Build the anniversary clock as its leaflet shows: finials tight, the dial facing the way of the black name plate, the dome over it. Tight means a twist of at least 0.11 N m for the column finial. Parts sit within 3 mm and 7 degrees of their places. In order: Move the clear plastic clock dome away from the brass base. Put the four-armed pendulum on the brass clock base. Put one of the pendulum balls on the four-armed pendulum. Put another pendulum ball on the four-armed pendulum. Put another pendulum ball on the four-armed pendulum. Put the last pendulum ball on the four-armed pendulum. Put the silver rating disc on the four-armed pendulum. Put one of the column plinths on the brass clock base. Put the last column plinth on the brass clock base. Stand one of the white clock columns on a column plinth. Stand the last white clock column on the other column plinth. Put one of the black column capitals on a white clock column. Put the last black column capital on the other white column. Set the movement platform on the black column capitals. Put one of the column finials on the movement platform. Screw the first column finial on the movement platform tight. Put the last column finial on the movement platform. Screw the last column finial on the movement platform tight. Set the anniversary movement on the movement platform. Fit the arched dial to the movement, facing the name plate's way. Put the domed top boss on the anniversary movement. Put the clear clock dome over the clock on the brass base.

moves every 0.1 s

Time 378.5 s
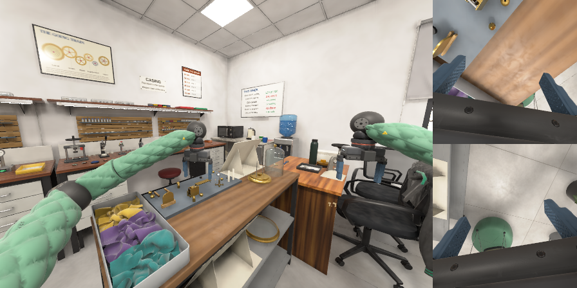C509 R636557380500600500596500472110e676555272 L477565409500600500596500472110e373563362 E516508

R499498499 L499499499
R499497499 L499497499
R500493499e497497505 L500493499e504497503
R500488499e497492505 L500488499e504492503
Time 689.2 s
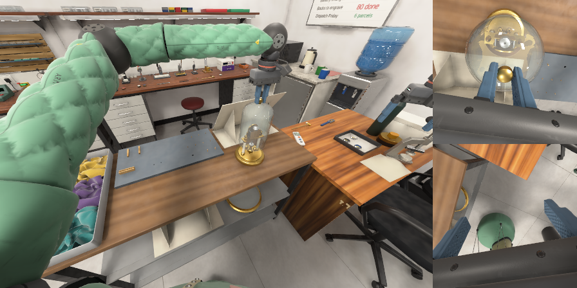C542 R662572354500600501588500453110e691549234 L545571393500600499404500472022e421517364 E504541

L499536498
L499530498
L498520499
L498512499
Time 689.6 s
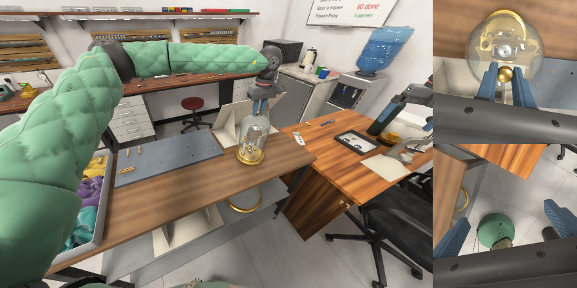C542 R662572354500600501588500453110e691549234 L545584393500600499404500472022e421523366 E504541

L499508498
L499506498
L499504499
L498502499
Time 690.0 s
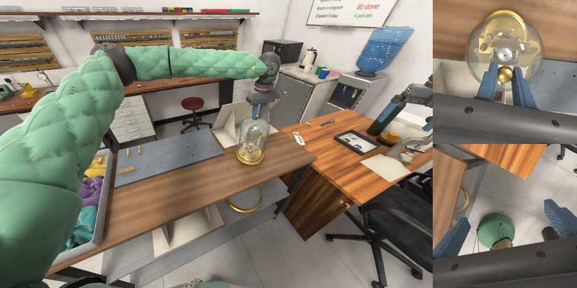C542 R662572354500600501588500453110e692549234 L545588393500600499404500472022e421526366 E504541

hold
hold
hold
L499500500500500500515
L499500499500500500510
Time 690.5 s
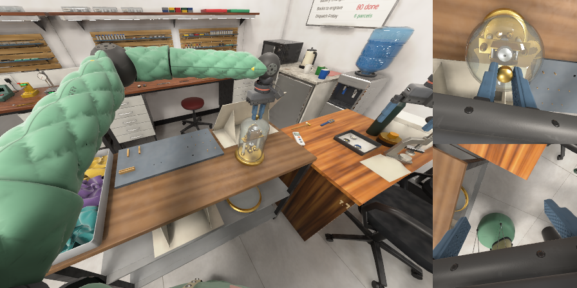C541 R662572354500600501588500453110e691549235 L545588394500600499404500472022e421526366 E504541

hold
hold
L499494499
L499486499
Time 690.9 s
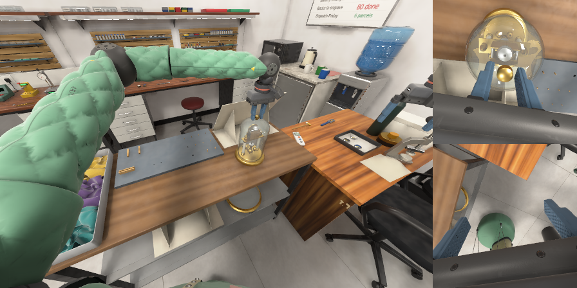C542 R662572354500600501588500453110e691549235 L545588393500600499404500472032e421526366 E504541

L497475496
L494465491
L488465482500500500540
L480474471500500500540
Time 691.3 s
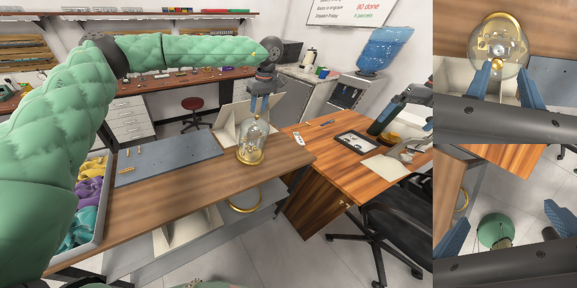C541 R662572354500600501588500453110e691549235 L542575389500600500404500472050e418520364 E504541

L474484463500500500540e479490494
L473489461500500500540
L477492467500500500531
L484495477
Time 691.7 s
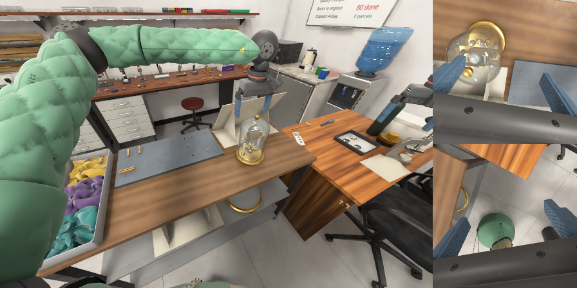C541 R662572354500600501588500453110e692549235 L533572376500600500404500472110e407515361 E504541

L492497487
hold
hold
hold
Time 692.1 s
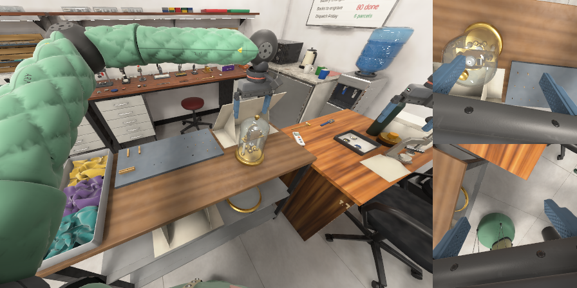C541 R662572354500600501588500453110e692549235 L532571373500600500404500472110e405515361 E504541

hold
hold
hold
hold
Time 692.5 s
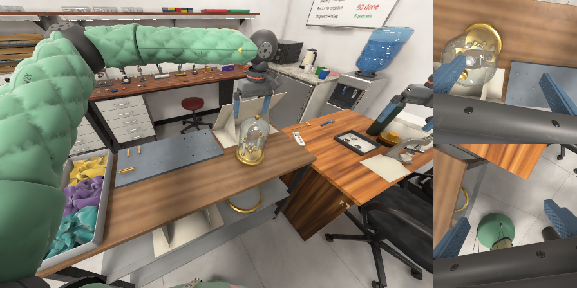C541 R662572354500600501588500453110e692549235 L531571373500600500404500472110e405515361 E504541

hold
hold
hold
hold
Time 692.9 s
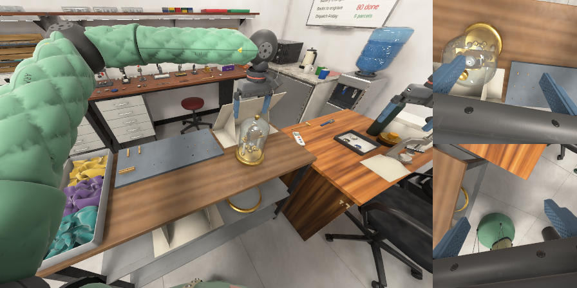C541 R662572354500600501588500453110e692549235 L532571373500600500404500472110e405515361 E504541

hold
